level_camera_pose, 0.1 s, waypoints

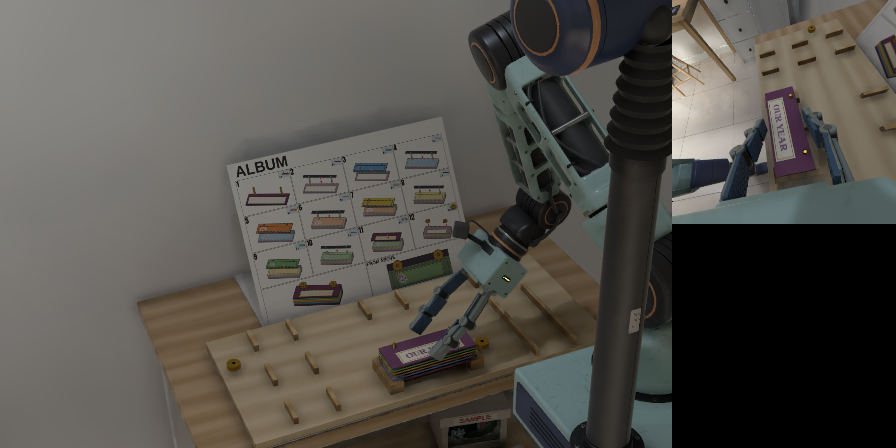R 103 1129 1453, -65 71 -26, -37 0 93, 64. Base. Camera 1214, -3 53 85, 100 5 0
R526782613435571474463500593064 B500500500

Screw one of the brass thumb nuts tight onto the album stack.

R526781613435571474464500593064
